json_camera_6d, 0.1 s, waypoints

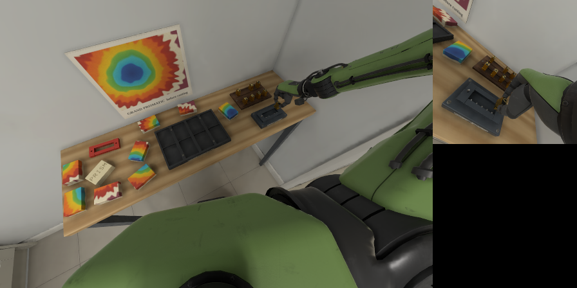R 281 -184 648, 5 38 92, -46 -81 36, 7, tips 16 32 124, 16 62 126, 6 45 63, -10 43 56. Base. Head -11 63. Camera 569, 0 -46 -89
{"arm": {"position": [0.281, -0.184, 0.648], "rotation": [-0.887, 0.441, -0.137, -0.459, -0.811, 0.363], "gripper": 0.007, "thumb": [0.016, 0.032, 0.124], "index": [0.016, 0.062, 0.126], "middle": [0.006, 0.045, 0.063], "ring": [-0.010, 0.043, 0.056]}, "base": [0.000, 0.000, 0.000], "head": [-0.190, 1.095]}

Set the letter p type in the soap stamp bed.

{"arm": {"position": [0.282, -0.177, 0.661], "rotation": [-0.882, 0.449, -0.145, -0.470, -0.807, 0.358], "gripper": 0.000, "thumb": [0.017, 0.042, 0.121], "index": [0.017, 0.052, 0.123], "middle": [0.006, 0.044, 0.064], "ring": [-0.010, 0.043, 0.056]}, "base": [0.000, 0.000, 0.000], "head": [-0.190, 1.095]}
